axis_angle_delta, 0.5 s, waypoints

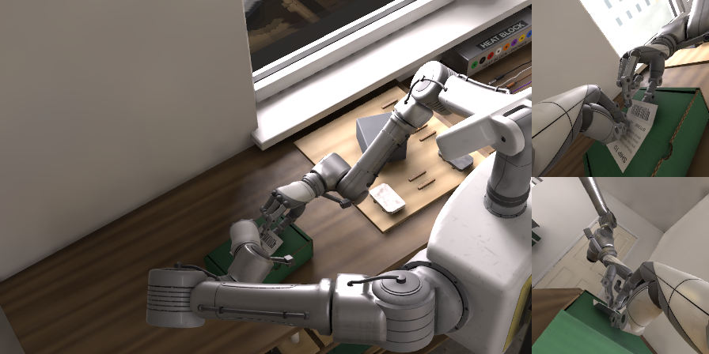R 595 20 880, 14 81 -57, 9 57 82, 14, tips 15 28 133, 17 69 135, 7 47 79, -11 44 71. L 611 75 865, 25 -19 -95, -75 58 -31, 0, tips 19 -51 132, 27 -57 136, 6 -51 133, -11 -47 60. Base. Camera -226 805 2383, 47 -46 -75, -76 -65 -8

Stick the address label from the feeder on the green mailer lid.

right position: 0.0 -0.6 0.0; rotation: 0.53 0.82 0.22 0.4; gripper: 1.9; thumb: -0.1 -0.5 0.2; index: 0.0 0.0 0.0; middle: 0.0 0.1 -0.1; ring: 0.0 0.0 -0.1
left position: 0.0 -0.1 -0.5; rotation: -0.35 0.30 0.89 0.6; thumb: 0.0 -0.6 -0.2; index: -0.3 0.9 -0.3; middle: 0.0 0.4 -0.2; ring: 0.0 0.0 0.1
base: 0.0 0.0 0.0
